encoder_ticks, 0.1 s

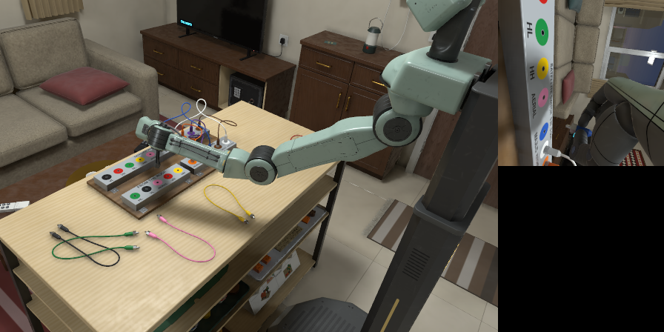R joints -24 49 50 -60 -61 0, 875 139 116, 29 -81 -51, 95 30 7, 0, tips 22 41 129, 25 66 131, 8 54 75, -14 52 68. Torso joints 555. Base. Camera -179 964 931, 49 -65 -58, -76 -64 9
1770,2601,2614,1370,1351,2043,0,22,41,129,25,66,131,8,54,75,-14,52,68,555,0,0,2048

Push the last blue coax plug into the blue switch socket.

1773,2597,2614,1369,1360,2041,1,22,46,127,26,60,127,8,54,76,-14,52,68,554,0,0,2048
